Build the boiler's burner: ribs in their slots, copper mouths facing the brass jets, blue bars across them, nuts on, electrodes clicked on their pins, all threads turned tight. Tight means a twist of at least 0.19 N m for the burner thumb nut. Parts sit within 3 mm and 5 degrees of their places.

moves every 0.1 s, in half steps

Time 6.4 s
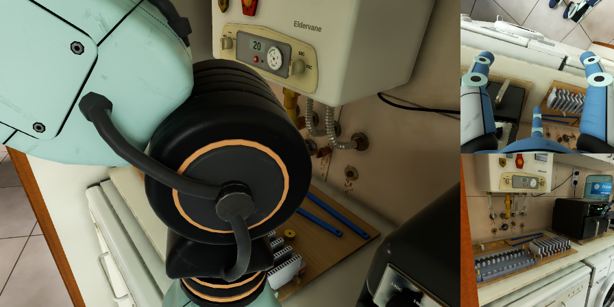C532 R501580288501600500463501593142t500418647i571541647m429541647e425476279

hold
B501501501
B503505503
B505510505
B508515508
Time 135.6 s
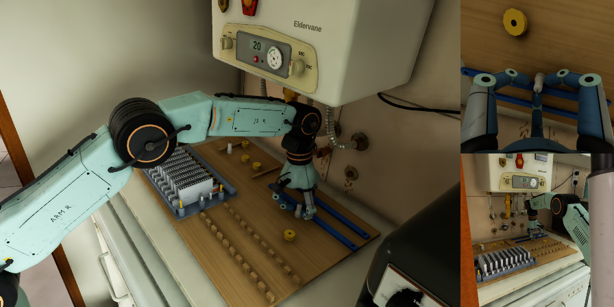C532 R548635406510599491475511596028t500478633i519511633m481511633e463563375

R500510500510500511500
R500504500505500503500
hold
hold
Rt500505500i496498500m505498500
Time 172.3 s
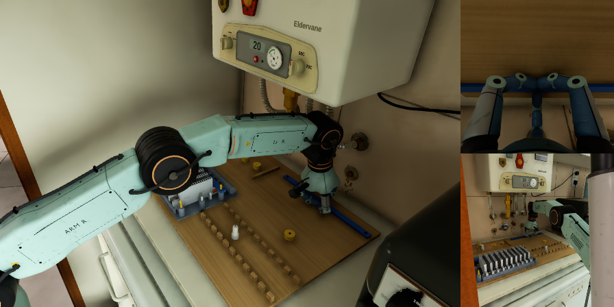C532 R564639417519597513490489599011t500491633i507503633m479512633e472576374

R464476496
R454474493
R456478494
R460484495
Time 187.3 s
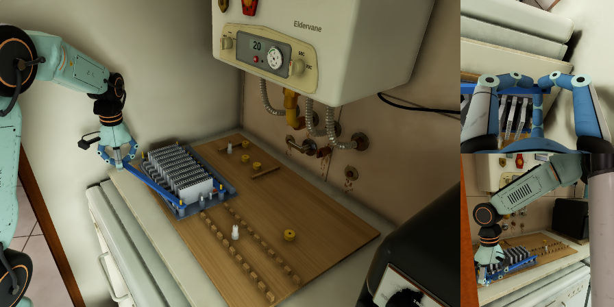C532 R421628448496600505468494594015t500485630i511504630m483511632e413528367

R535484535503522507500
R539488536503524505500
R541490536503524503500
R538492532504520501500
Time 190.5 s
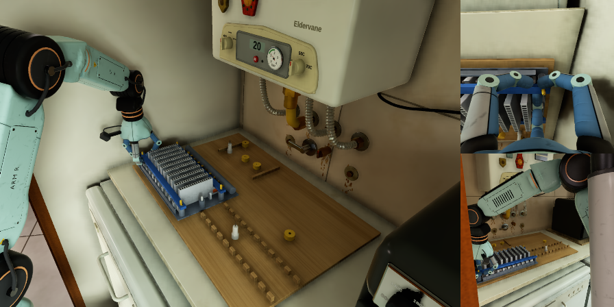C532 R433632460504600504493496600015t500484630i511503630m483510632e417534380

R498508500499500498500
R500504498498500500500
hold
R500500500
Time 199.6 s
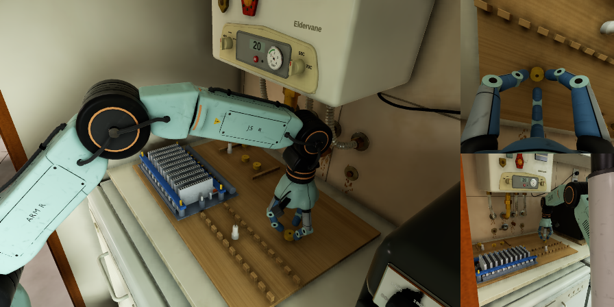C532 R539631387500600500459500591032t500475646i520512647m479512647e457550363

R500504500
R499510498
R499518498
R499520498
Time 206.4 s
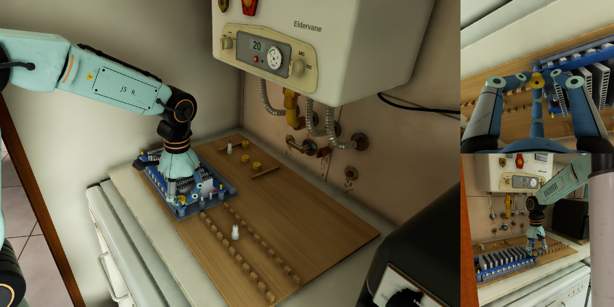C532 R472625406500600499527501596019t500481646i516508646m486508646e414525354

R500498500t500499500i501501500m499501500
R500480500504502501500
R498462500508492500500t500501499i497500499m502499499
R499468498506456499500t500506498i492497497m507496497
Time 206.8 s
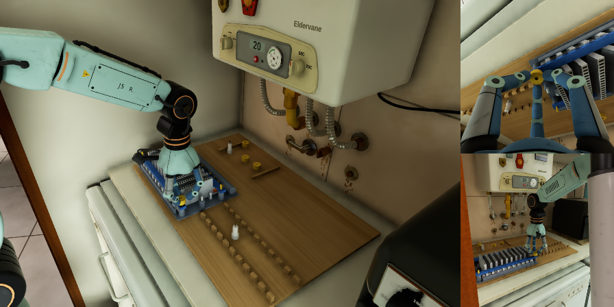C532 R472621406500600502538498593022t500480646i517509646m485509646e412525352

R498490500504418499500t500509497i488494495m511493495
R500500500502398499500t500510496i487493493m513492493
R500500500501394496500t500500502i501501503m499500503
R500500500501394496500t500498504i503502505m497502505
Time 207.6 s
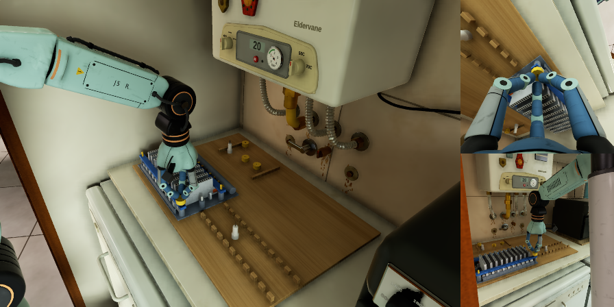C532 R472620406499600503412498547005t500489646i509505646m492504646e412524351

R500500500501396496500t500501500i500500501m499501500
R500500500501394496500
R500502500500402498500
R500512500500438498500
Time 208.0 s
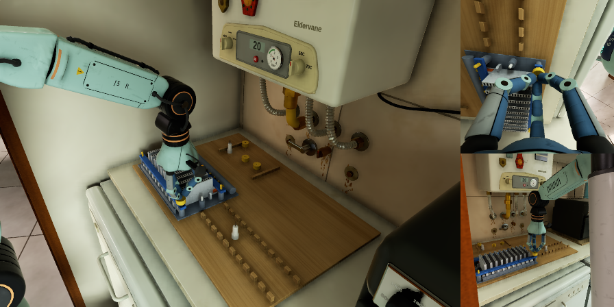C532 R472620406499600503404500472004t500490646i508505647m491505646e412524351

R500522500500486500500
R498516500500542502500
R500512502499588504500
R500512502499608504500t500501500i502503501
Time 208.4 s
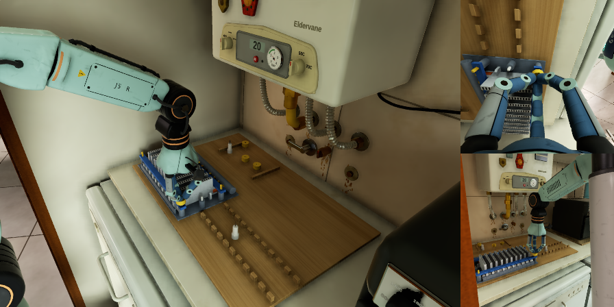C532 R472622405499600503400500495003t500489647i508503645m492505646e412525352

R500512500499612504500i502504502m498500501
R500510500499612504500i503504502m498500502
R500510502499614504500i503505502
R500510502499612506500i503505503m497499502
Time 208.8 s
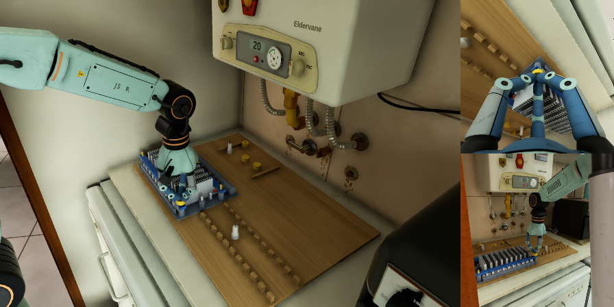C532 R472622405500600504428498569003t500489647i508503645m493506646e412524351

R498512501499612506500m496499502
R498512501499612506500i503505503m495499502
R498512501499612504500m494499502
R500512502499612504500i503506503
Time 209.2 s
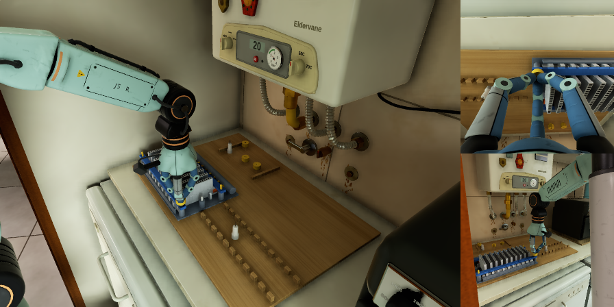C532 R472622405500600503492497600003t500489647i508504646m493505646e412524351

R500512502499610506500t500502500m494500503
R499512504499612506500i504506503m494500503
R501512504499612504500m493500503
R501512502499612504500
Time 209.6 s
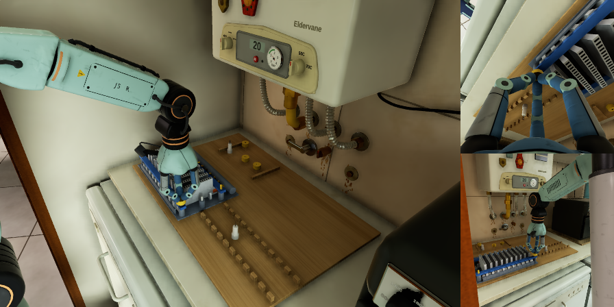C532 R472622405500600503567498574004t500488647i508505646m492504646e412524351

R501512502499612504500t500503499i505505503m493501503
R501512502499612504500
R501512502499614504500m493501503
R501512502499612504500t500503498i506505503m492502503
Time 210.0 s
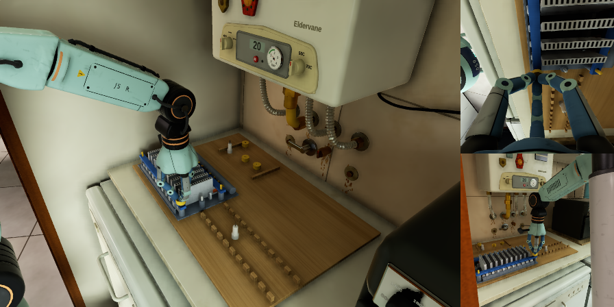C532 R472622405499600503600501492004t500488648i508505646m492504646e412525351

R501512502499614504500t500504498m492502504
R501512502499612504500
R502512500499614504500t500504498i507505504
R502512500499612504500m492502504
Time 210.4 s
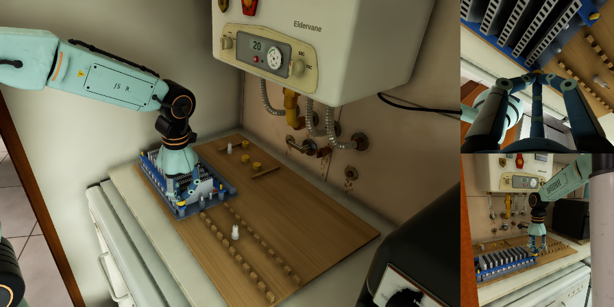C532 R472622405500600503569503428004t500489647i508506646m492505646e412524351

R502512500499612504500i508504504
R502512500499612504500t500504498
R500512500499612504500
R500512500499612504500t500499500i509504504m491501504
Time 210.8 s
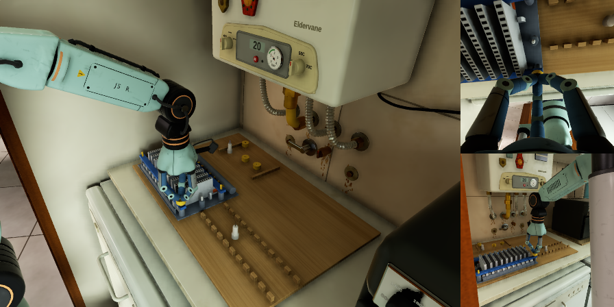C532 R472622405500600504485503401002t500492645i508506646m492505646e412524351

R500512502499606504500t500498501
R500512502499568504500t500498501
R500512502500526502500i509504504
hold
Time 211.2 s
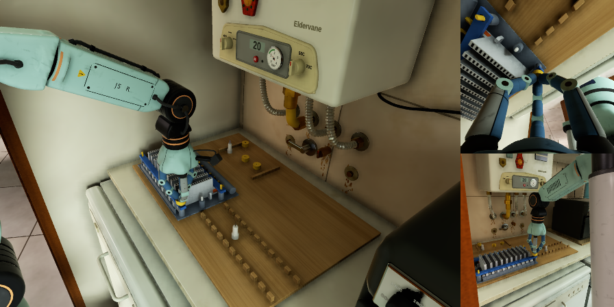C532 R472622405500600503439502421004t500490646i508506646m492506647e412525351

Ri509504504
R500510502t500499500m490501504
R500500502i510503504
R500492502500494500500
R500492500500456498500
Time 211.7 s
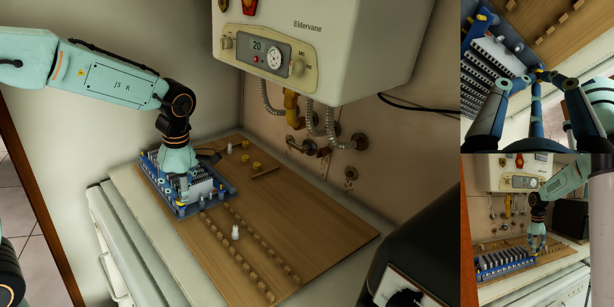C532 R472621406500600503441502420014t500489646i515508649m484506650e412524351

R500496500500416498500i498499499m503500498
R500498500500396498500i493497497m507499497
R500500500503390497500i493497497m507499497
R500500500503390497500i495498498m505499498
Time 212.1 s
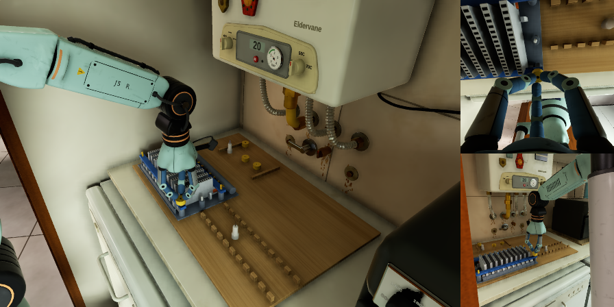C532 R472620406499600503508503400009t500489646i512506647m488506648e412524351

R500500500501390496500
R500500500501390496500
R500500500500390498500
R500500500500390498500
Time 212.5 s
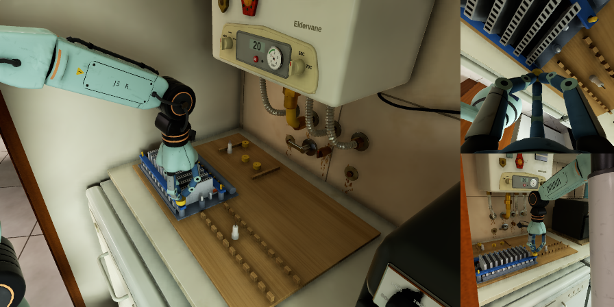C532 R472620406499600503578502438006t500489646i510505647m491505647e412524351

R500500500503390497500
R500500500503390497500
R500500500501390496500
R500502500501392496500
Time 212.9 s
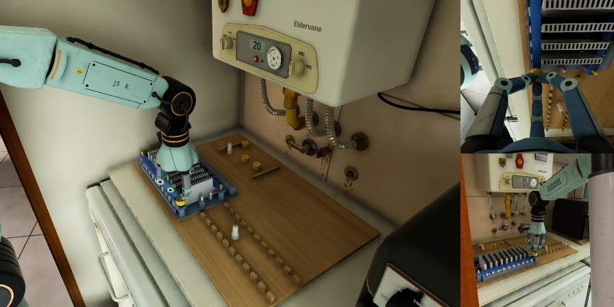C532 R472620406500600503599500516006t500489646i510505647m491505647e412524351

R500500500501392496500
R500500500501390496500
R500500500500390498500
R500500500500392498500
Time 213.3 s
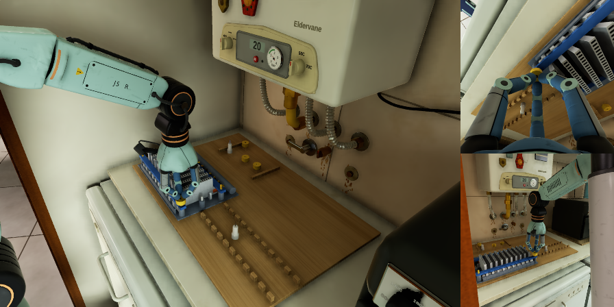C532 R472620406499600503557498582006t500489646i510505647m491505647e412524351

R502500500501390496500
R500500500501390496500
R500500500501390496500
R500500500501390496500
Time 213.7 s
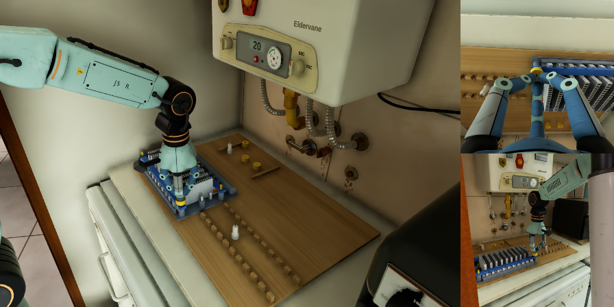C532 R472620406500600503477497597006t500489646i510505647m491505647e412524351

R500500500500392498500
R500500500500390498500
R500500500503390497500
R500500500503390497500
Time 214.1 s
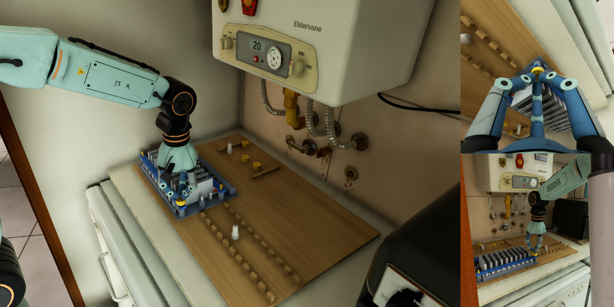C532 R472620406499600503419498559006t500489646i510505647m491505647e412524351

R500500500501392496500
R500502500501392496500
R500502500501398496500
R500512500500436498500
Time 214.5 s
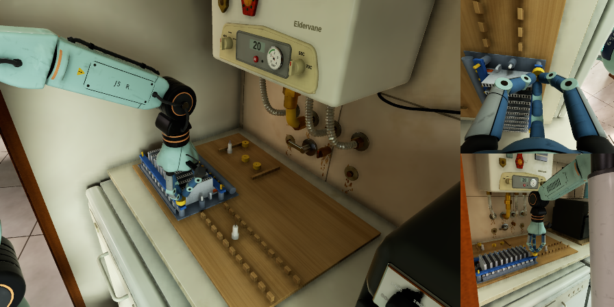C532 R472620406500600503404500473006t500489646i510505647m491505647e412524351

R500522500500484500500
R500516500500542502500
R500512500500588502500
R500512500499606504500
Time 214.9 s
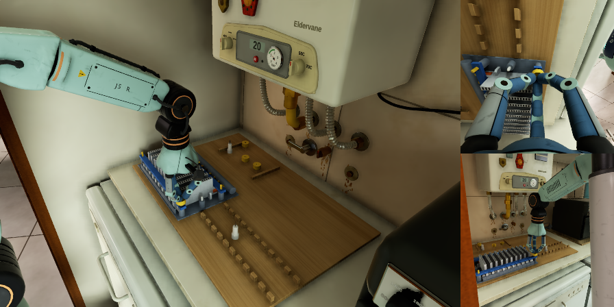C532 R472622405499600503401500485004t500489646i508504645m492505646e412524352

R500512500499612504500
R500510500497612503500t500501500i501503502m498500501
R500510500497612503500i501504503m498500502
R500510500499612504500m497500502
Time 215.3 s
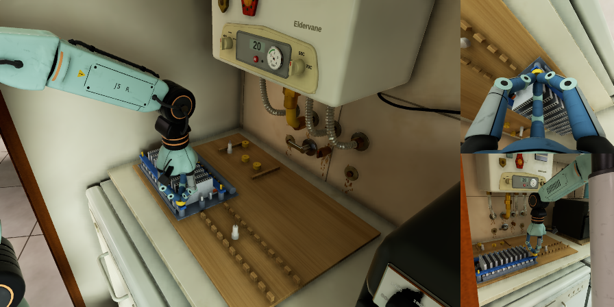C532 R472622405500600503428498570004t500489647i508503645m492506646e412524351

R500512502499610504500i502505503
R500512502499612506500t500501500
R500512502499614506500i502506503
R500512502499614504500i503507503m496500502
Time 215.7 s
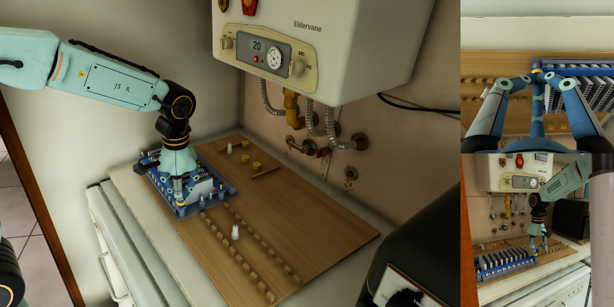C532 R472622405500600503501497600003t500489647i508503646m492505646e412525351

R500512502499612504500t500502500
R500512502499610504500i503507503
R501512502499612504500i504507503m495500503
R501512502499614504500t500502499i504507503
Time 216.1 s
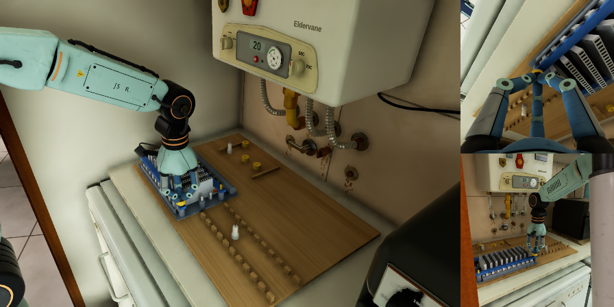C532 R472622405500600503566498575004t500489647i508504646m492505646e412524351

R501512502499614504500i504507503
R501512502499612504500
R501512502499610504500t500503498i505507502
R501512502499612504500m494502503
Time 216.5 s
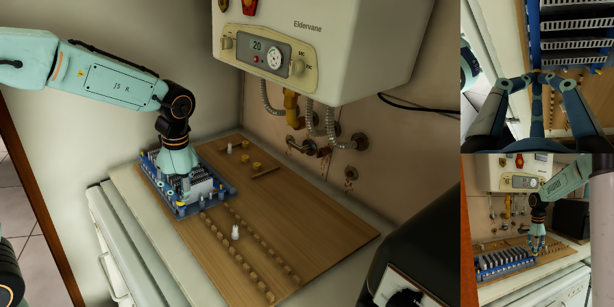C532 R472622405500600503600500492004t500488647i508505646m492504646e412525351

R501512502499614504500i505507503
R500512502499612504500t500504498i505505503
R500512502499612504500t500504498m494502503
R501512502499614504500t500504498
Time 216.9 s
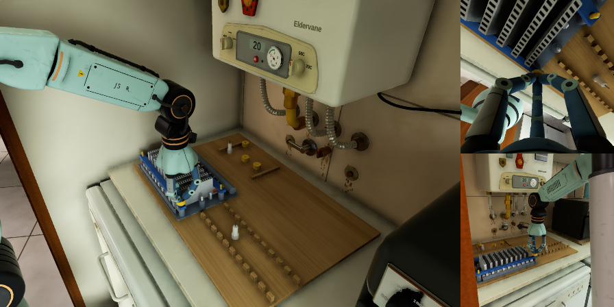C532 R472622405500600503569502428005t500489647i508507646m492505646e412525352

R502512500499612504500i506503503m493502503
R500512500499612504500t500499500
R500512500499612504500t500498501i506503503
R500512502499612504500i506502503
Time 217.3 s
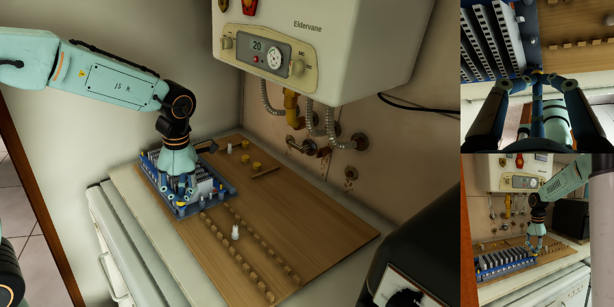C532 R472622405500600503494503400004t500491645i508507646m491505646e412525352

R500512502499604504500t500499501m493501503
R500512502500566502500i507502504
hold
Ri507501504
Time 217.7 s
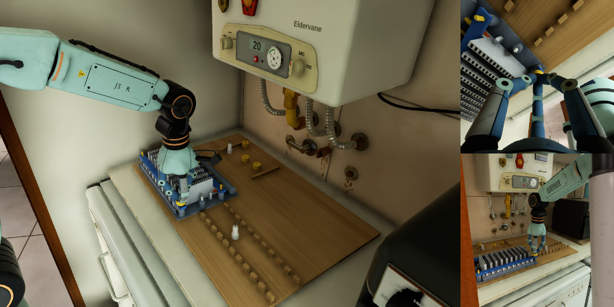C532 R472622405500600503440502420005t500490646i508507646m492506646e412525352

Rt500499500m492500503
R500510502501502502500
R500500502
R500492502500494500500i508501503
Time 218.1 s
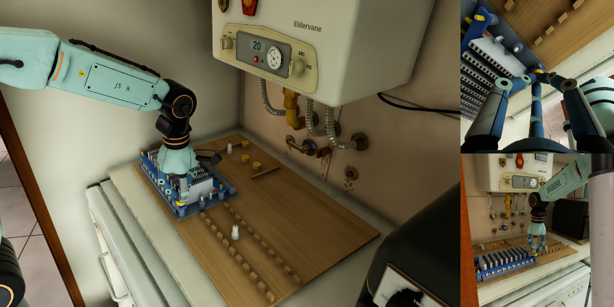C532 R472621405499600503439502421008t500489646i509506647m488505648e412525351

R500492502500456498500m496501502
R500496500502416499500i500499500m504500499
R500498500503394497500i495498498m506499498
R500500500501392496500i494498497m506499497
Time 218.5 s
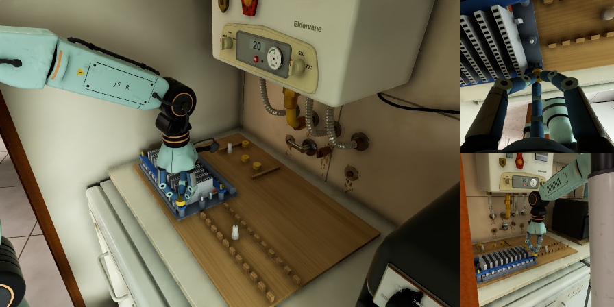C532 R472620405500600503497503400009t500489646i512506648m489505648e412524351

R500500500501390496500
R500500500501388496500
R500500500503390497500
R500500500502390499500
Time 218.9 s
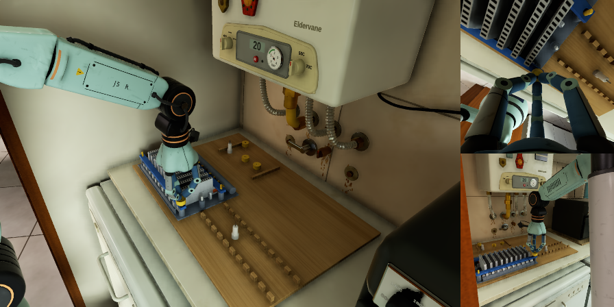C532 R472620405499600504571503430006t500489646i510505647m491505646e412524351

R500500500501390496500
R500500500501390496500
R500500500501390496500
R502500500501392496500
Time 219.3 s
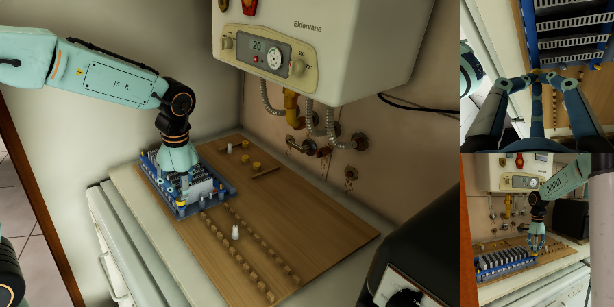C532 R472620405500600503600500505006t500489646i510505647m491505646e412524351

R500500500500392498500
R500500500500390498500
R500502500501390496500
R500500500503390497500
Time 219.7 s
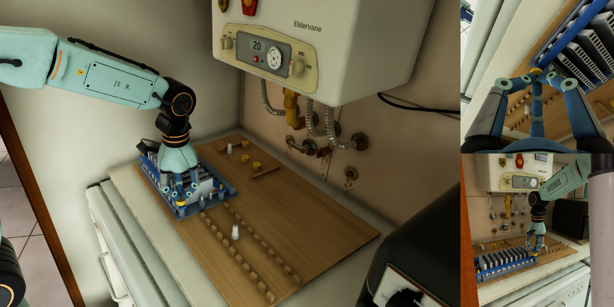C532 R472620405500600503565498576006t500489646i510505647m491505646e412524351

R500500500503392497500
R500500500501390496500
R500500500501390496500
R500500500501390496500
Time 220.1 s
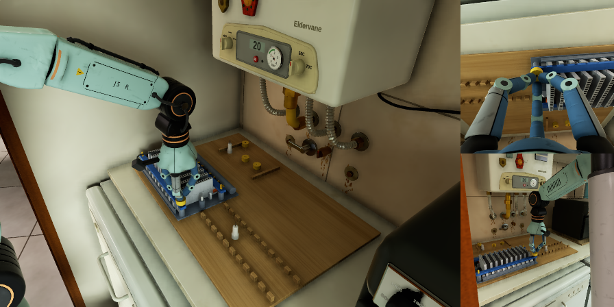C532 R472620405499600504489496599006t500489646i510505647m491505646e412524351

R500500500501388496500
R500500500501390496500
R500500500501392496500
R500500500501390496500
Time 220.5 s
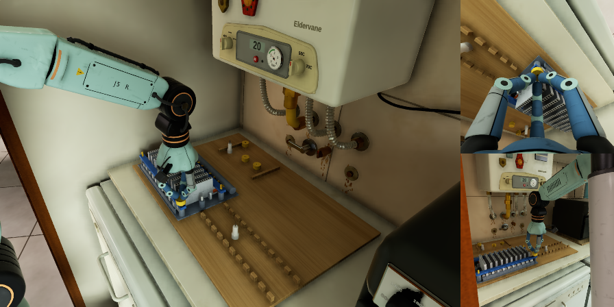C532 R472620405500600503419498559006t500489646i510505647m491505646e412524351

R500500500501390496500
R500500500501392496500
R500500500501392496500
R500502500500398498500
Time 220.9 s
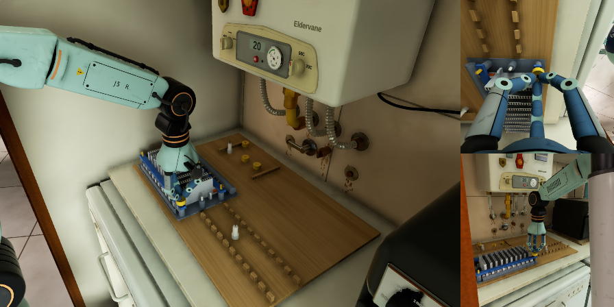C532 R472620405500600503400500491006t500489646i510505647m491505646e412524351

R500512500500436498500
R500522500500484500500
R500516500500542502500
R500512500500588502500
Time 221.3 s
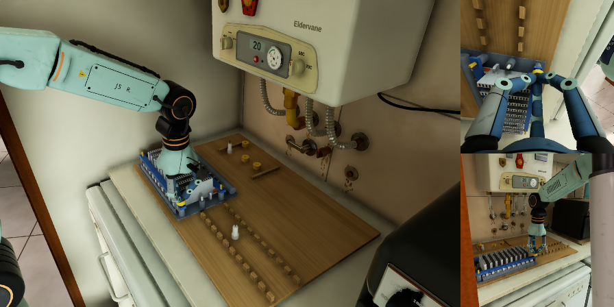C532 R472622405499600503403500476004t500489646i509504645m491505646e412525352

R500512502499608504500
R500510502499612504500i501503502
R500510500499610504500m498500502
R500510500499614504500i501504503
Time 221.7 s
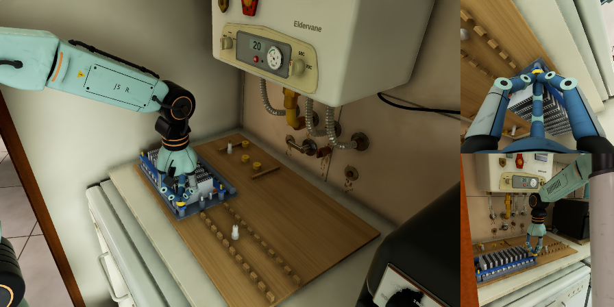C532 R472622405500600504421498562004t500489646i509503645m493505646e412524351

R500510502499612506500t500501500m497500502
R500512502499612506500i501505503
R501512502497612503500i501506503
R501512502497610503500t500502500i502507503m496501502
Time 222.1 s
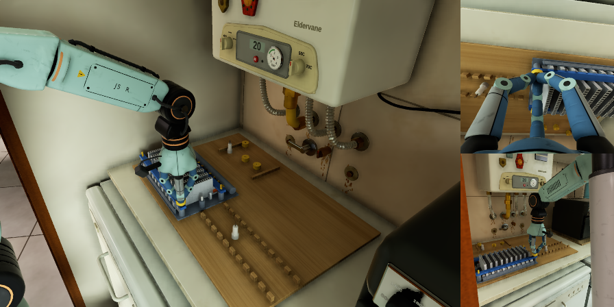C532 R472622405500600503491497600003t500489647i508502646m492505646e412525352

R501512502499612504500
R501512502499612504500i502508503m496501503
R501512502499612504500m495501503
R501512502499612504500i503509503
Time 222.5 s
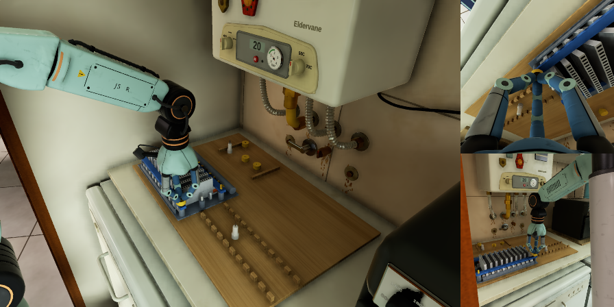C532 R472622405500600503567498574003t500489647i508503646m492504646e412525352

R501512502499612504500t500503499
R501512502499610504500m494502503
R501512502499612504500i504509503
R501512502499612504500i504509503
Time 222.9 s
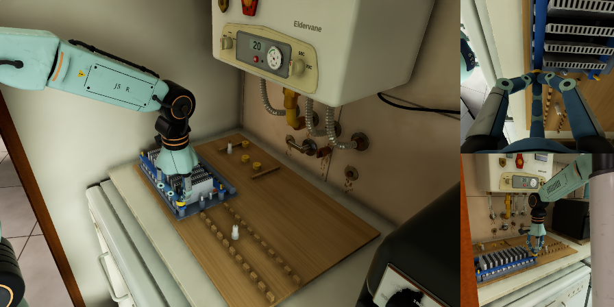C532 R472622405500600503599500512003t500489648i508504646m492504646e412525352

R501512502499614504500t500503498i504509503m494503503
R501512502499614504500i505509503m494503503
R502512500499612504500t500503498i505509503m494503503
R502512500499612504500
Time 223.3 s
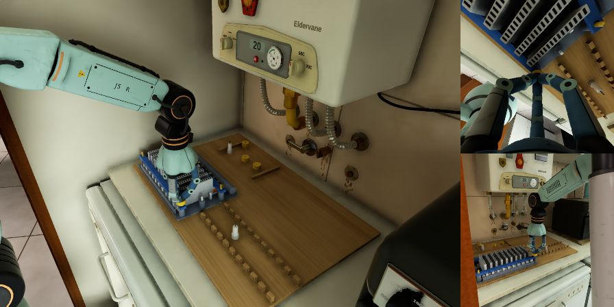C532 R472622406500600503569502428003t500491646i508506646m491505646e412525352

R502512500499612504500t500501499i506508503
R502512500499612504500t500499500
R500512498499614504500t500498501m494502503
R500512498499614504500
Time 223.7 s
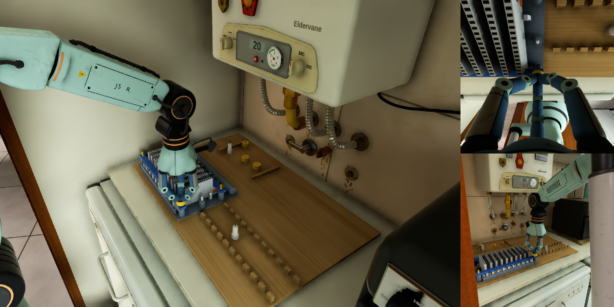C532 R472622406500600503495503400004t500490646i508506646m492506646e412525352

R500512500499612504500i506507504m493501504
R500512500499606504500
R498512500499566504500
R498512500500526502500i506506504
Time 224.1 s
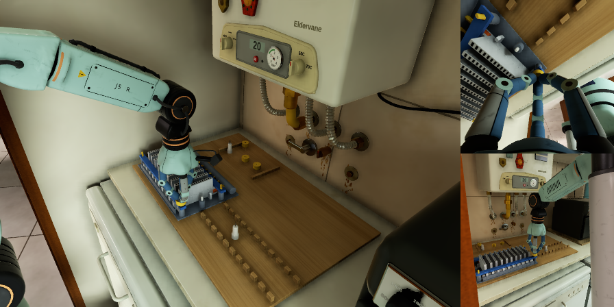C532 R472622405500600504440503420005t500490646i509507646m492506647e412525352

Rm492500503
hold
R500510500i507505504m491500503
R500500500
